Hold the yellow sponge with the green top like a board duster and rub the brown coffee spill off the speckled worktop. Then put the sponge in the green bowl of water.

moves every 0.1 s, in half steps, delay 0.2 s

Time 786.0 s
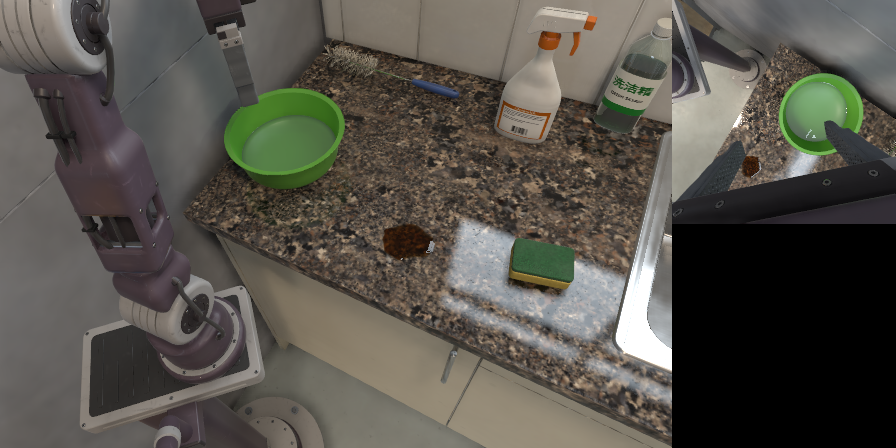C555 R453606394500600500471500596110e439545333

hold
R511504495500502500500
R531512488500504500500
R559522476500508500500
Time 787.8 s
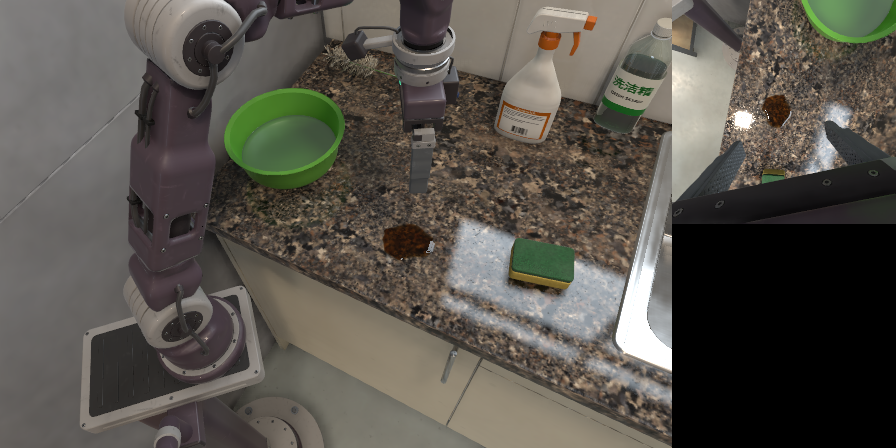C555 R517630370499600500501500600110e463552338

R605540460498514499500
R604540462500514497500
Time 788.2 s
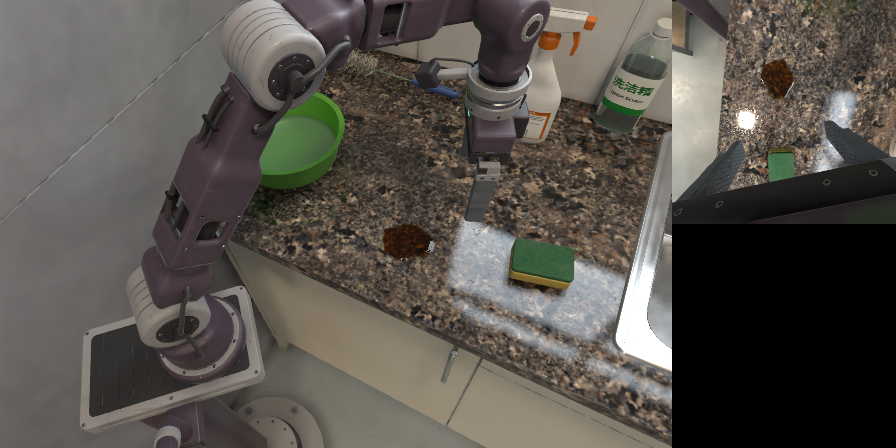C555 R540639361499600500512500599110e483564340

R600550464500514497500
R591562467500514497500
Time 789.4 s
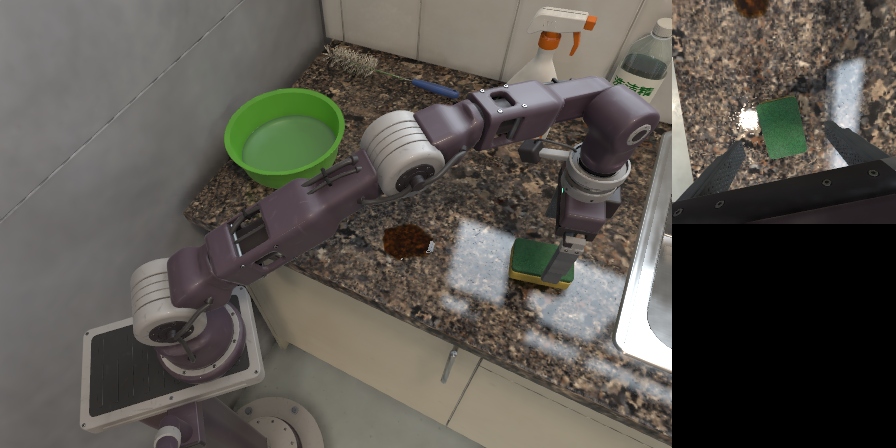C555 R568663351500600500528500596110e506593340

R495550496
R497558498500502500500
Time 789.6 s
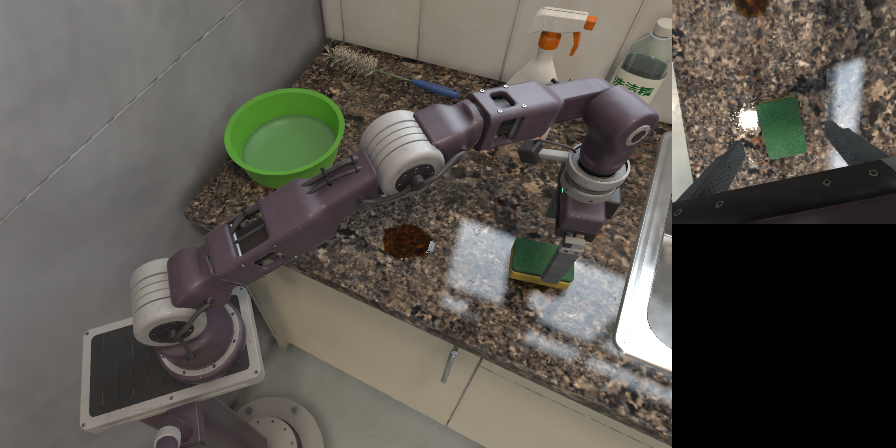C555 R568664351500600500528500596110e506593340

R498552499500502500460
R500538500500500500460
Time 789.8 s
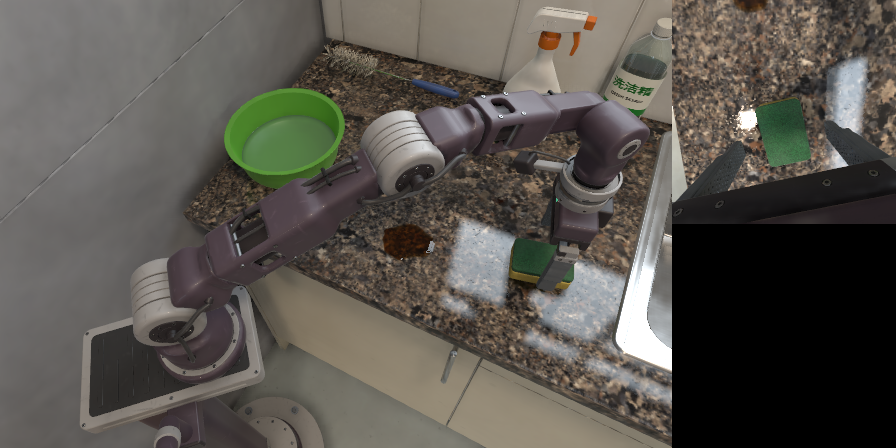C555 R567670350500600500528500596110e506593340

R500524500500500500460
R500512500
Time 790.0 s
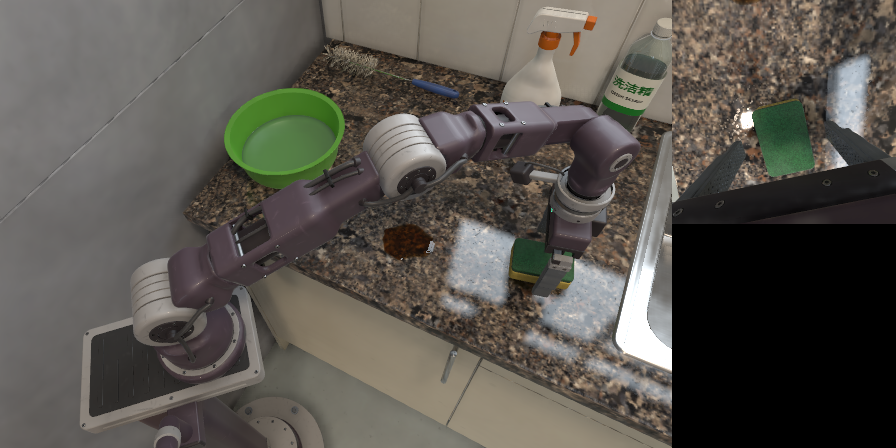C555 R567675350500600500529500596110e507595340

hold
R500500500500500500460
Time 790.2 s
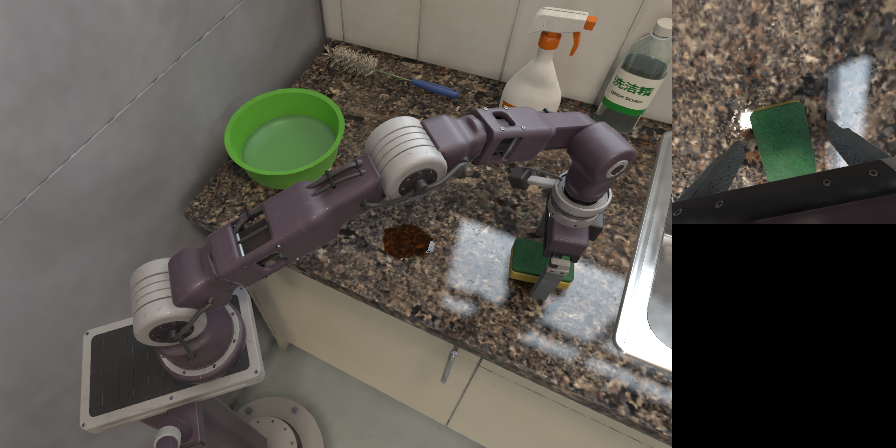C555 R567677350500600500529500596104e507596340

R500500500500500500473
hold
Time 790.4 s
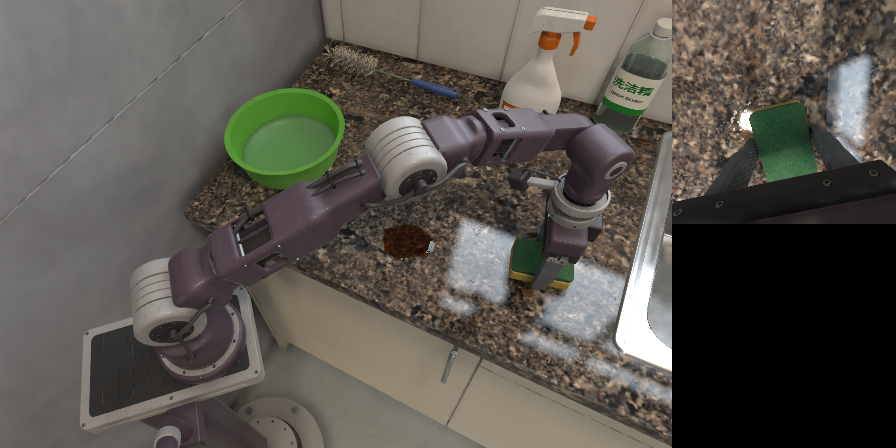C555 R567677350500600500529500596070e508596340

R500500500
hold
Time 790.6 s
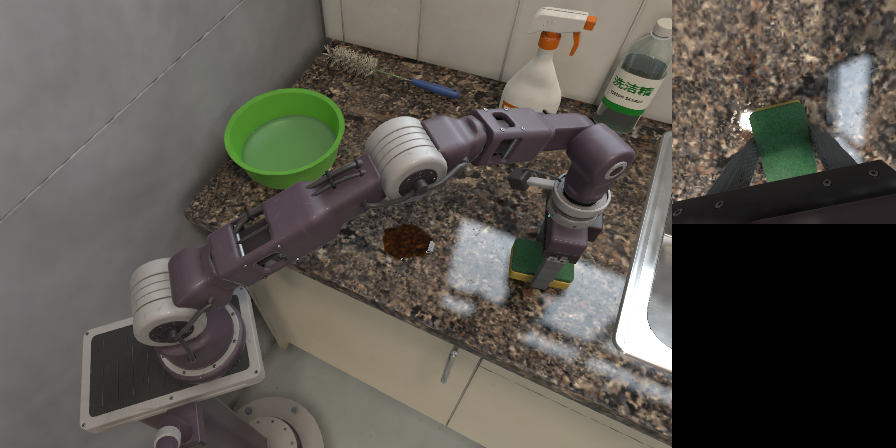C555 R567677350500600500529500596058e508596340

hold
R486486502
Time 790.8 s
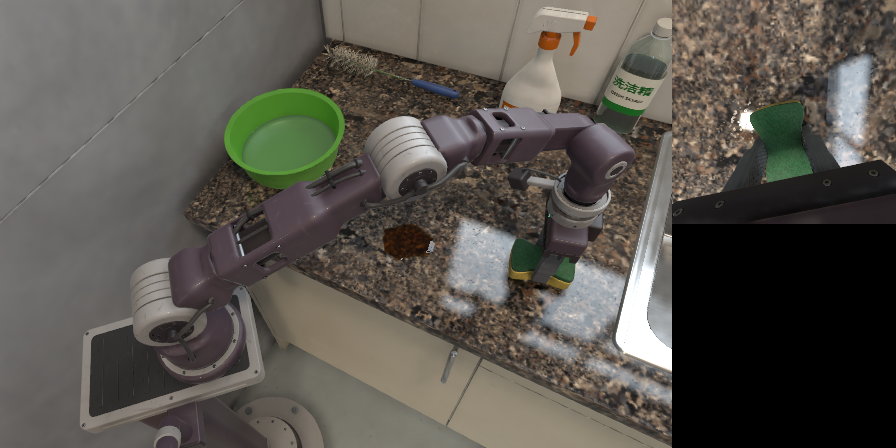C555 R567677350500600500529500596047e507596340

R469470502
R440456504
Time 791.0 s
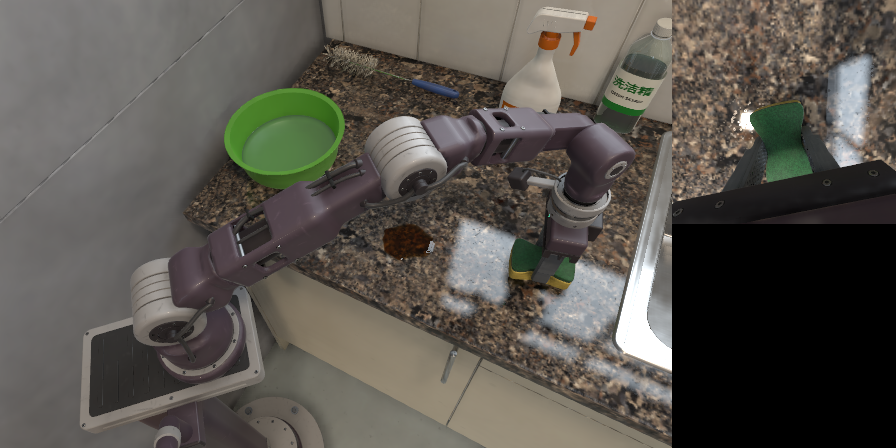C555 R566676350500600500529500596046e507594340

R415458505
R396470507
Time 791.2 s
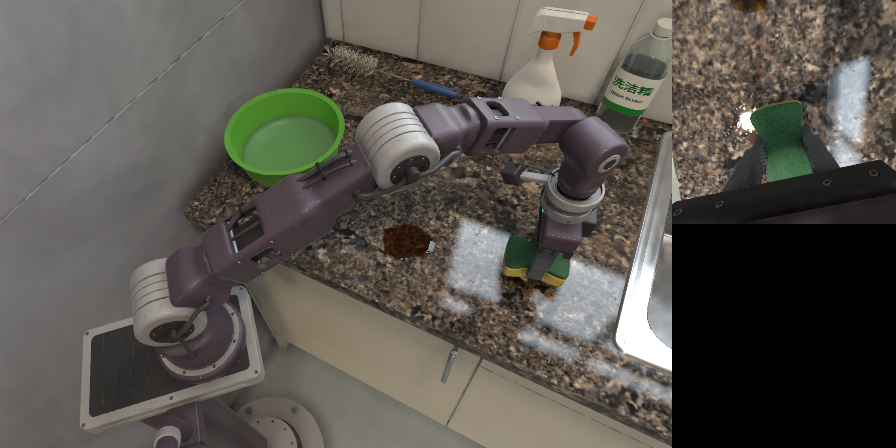C555 R561672351500600500529500596053e503586340

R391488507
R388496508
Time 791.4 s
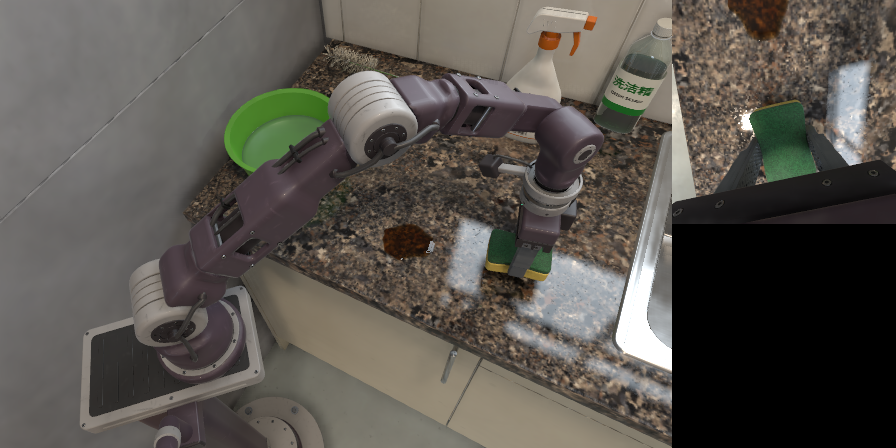C555 R551669351501600500529499596061e495576341

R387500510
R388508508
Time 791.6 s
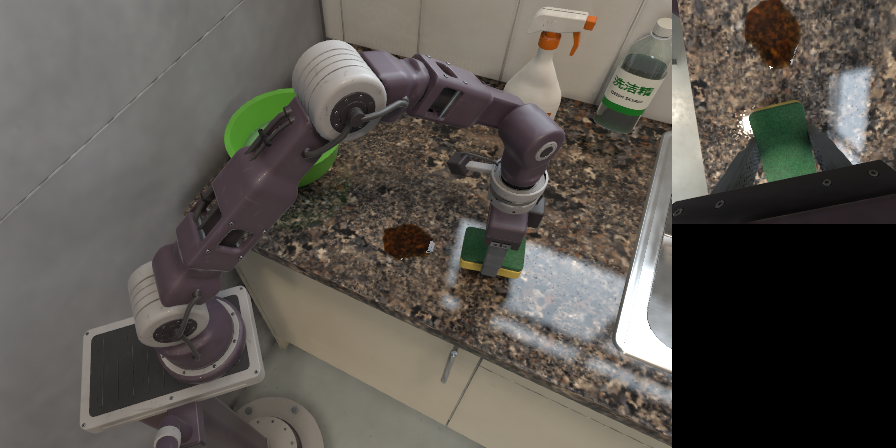C555 R543668352501600500529499596063e491572341

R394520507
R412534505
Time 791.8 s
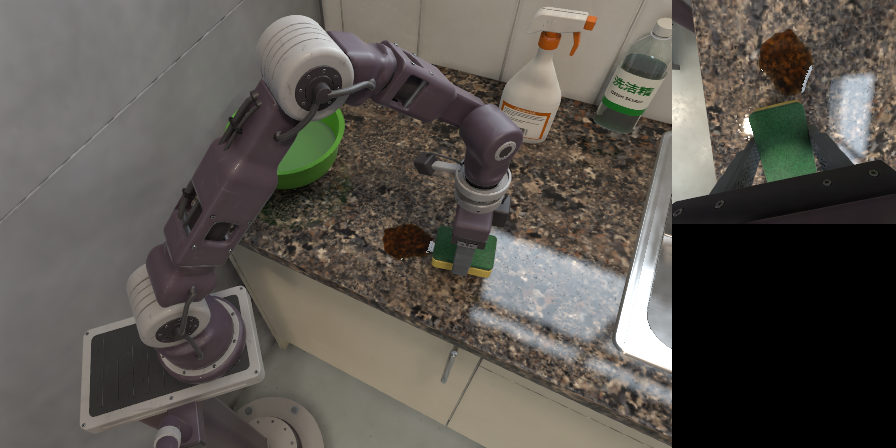C555 R529669353501600500529499596064e481563342

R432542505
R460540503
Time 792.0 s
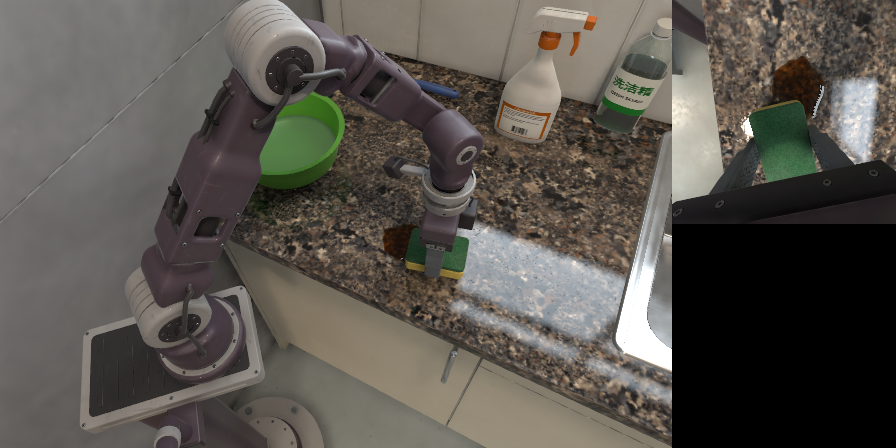C555 R522671353501600500529499596065e478561343

R484530501
R497516500
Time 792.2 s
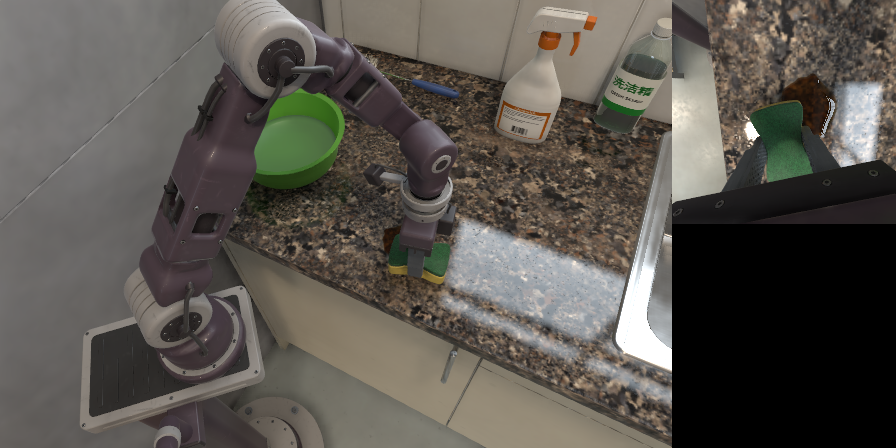C555 R516675353500600500529500596047e476561345

hold
hold
